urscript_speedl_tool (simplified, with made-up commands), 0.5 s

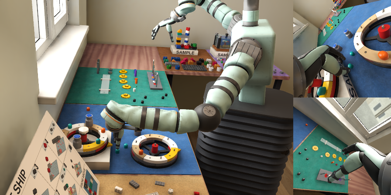R 111 372 1479, 0 100 0, -96 0 26, 81, tips 13 -10 103, 18 89 104, 3 90 105. L -56 631 916, 0 100 0, 8 0 -100, 26, tips 13 -20 105, 18 -59 106, 3 -58 105. Base. Camera 1428, 3 43 90, 100 -8 0

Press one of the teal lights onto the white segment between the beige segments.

right: speedl(in_tool([0.000, 0.000, 0.000, 0.00, 0.00, 0.00]), a=5)
right: rq_move(0)
right: set_thumb([0.000, 0.000, 0.000])
right: set_index([0.000, 0.000, 0.000])
right: set_middle([0.000, 0.000, 0.000])
left: speedl(in_tool([-0.001, -0.001, 0.003, 0.00, 0.01, 0.03]), a=5)
left: rq_move(172)
left: set_thumb([0.000, 0.000, 0.000])
left: set_index([0.000, 0.000, 0.000])
left: set_middle([0.000, 0.000, 0.000])
set_base([0.000, 0.000, 0.000])
